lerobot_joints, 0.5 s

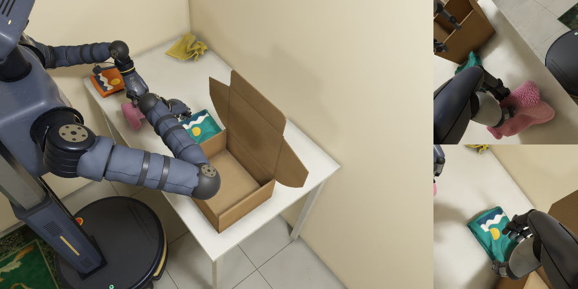R joints 62 38 -87 129 30 -79 70, 422 -51 953, 0 0 -100, 93 38 0, 50, tips 15 14 124, 21 79 125, 4 79 125, -12 80 122, -27 82 109. L joints 18 44 -34 121 66 -85 -42, 367 163 897, 1 16 -99, 0 99 16, 7, tips 15 -32 124, 21 -53 125, 4 -53 125, -12 -48 122, -28 -49 109. Torso joints 766. Base. Camera 79 -804 1933, 34 48 -81, 81 -58 0
{"right_j1.pos": 62.4, "right_j2.pos": 38.4, "right_j3.pos": -86.8, "right_j4.pos": 129.3, "right_j5.pos": 29.7, "right_j6.pos": -78.8, "right_j7.pos": 70.2, "right_grip.pos": 52, "right_thumb_x.pos": 15.2, "right_thumb_y.pos": 14.0, "right_thumb_z.pos": 124.0, "right_index_x.pos": 21.2, "right_index_y.pos": 79.3, "right_index_z.pos": 125.4, "right_middle_x.pos": 3.8, "right_middle_y.pos": 79.5, "right_middle_z.pos": 125.4, "right_ring_x.pos": -12.5, "right_ring_y.pos": 80.1, "right_ring_z.pos": 121.9, "right_little_x.pos": -27.3, "right_little_y.pos": 81.7, "right_little_z.pos": 109.4, "left_j1.pos": 17.9, "left_j2.pos": 43.6, "left_j3.pos": -33.8, "left_j4.pos": 121.4, "left_j5.pos": 66.3, "left_j6.pos": -84.5, "left_j7.pos": -41.7, "left_grip.pos": 7, "left_thumb_x.pos": 14.8, "left_thumb_y.pos": -31.6, "left_thumb_z.pos": 124.4, "left_index_x.pos": 20.8, "left_index_y.pos": -53.3, "left_index_z.pos": 125.4, "left_middle_x.pos": 4.3, "left_middle_y.pos": -53.3, "left_middle_z.pos": 125.5, "left_ring_x.pos": -12.3, "left_ring_y.pos": -47.7, "left_ring_z.pos": 122.1, "left_little_x.pos": -28.0, "left_little_y.pos": -48.9, "left_little_z.pos": 108.7, "t1.pos": 766.3, "forward.pos": 0.0, "left.pos": 0.0, "turn_left.pos": 0.0}

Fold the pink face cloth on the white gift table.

{"right_j1.pos": 62.4, "right_j2.pos": 38.4, "right_j3.pos": -86.8, "right_j4.pos": 129.3, "right_j5.pos": 29.7, "right_j6.pos": -78.8, "right_j7.pos": 70.2, "right_grip.pos": 53, "right_thumb_x.pos": 14.6, "right_thumb_y.pos": 13.0, "right_thumb_z.pos": 124.8, "right_index_x.pos": 21.2, "right_index_y.pos": 79.4, "right_index_z.pos": 125.3, "right_middle_x.pos": 4.4, "right_middle_y.pos": 79.7, "right_middle_z.pos": 125.3, "right_ring_x.pos": -12.9, "right_ring_y.pos": 80.0, "right_ring_z.pos": 122.0, "right_little_x.pos": -27.3, "right_little_y.pos": 81.7, "right_little_z.pos": 109.4, "left_j1.pos": 21.5, "left_j2.pos": 36.4, "left_j3.pos": -41.0, "left_j4.pos": 120.6, "left_j5.pos": 57.8, "left_j6.pos": -87.9, "left_j7.pos": -35.4, "left_grip.pos": 0, "left_thumb_x.pos": 16.0, "left_thumb_y.pos": -43.4, "left_thumb_z.pos": 121.0, "left_index_x.pos": 20.3, "left_index_y.pos": -46.5, "left_index_z.pos": 122.9, "left_middle_x.pos": 4.5, "left_middle_y.pos": -49.4, "left_middle_z.pos": 123.6, "left_ring_x.pos": -12.2, "left_ring_y.pos": -47.6, "left_ring_z.pos": 121.8, "left_little_x.pos": -27.9, "left_little_y.pos": -48.8, "left_little_z.pos": 108.7, "t1.pos": 766.3, "forward.pos": 0.0, "left.pos": 0.0, "turn_left.pos": 0.0}
